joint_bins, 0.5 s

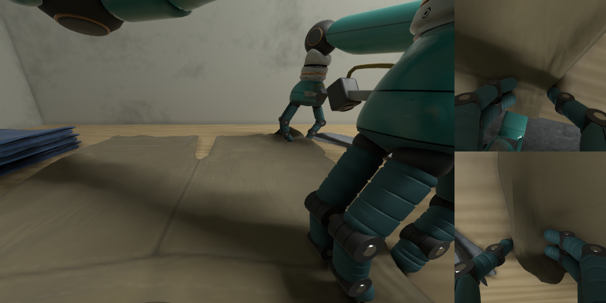R joints 96 50 -57 67 80 -91 -55, 645 -204 839, 5 7 -100, -1 100 7, 40, tips 0 -31 146, 12 25 147, -12 26 147. L joints 112 13 -74 108 -93 95 39, 278 -114 839, 0 6 -100, 17 -98 -6, 39, tips 0 31 146, 12 -25 146, -12 -26 147. Torso joints 392. Base. Head 0 20. Camera 189 0 958, 94 0 -34, 0 -100 0

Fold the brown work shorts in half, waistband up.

128 128 128 128 128 128 128 48 128 132 128 128 123 128 128 124 128 128 128 128 128 128 128 128 46 128 124 128 128 134 128 128 133 128 128 128 128 128 128 128
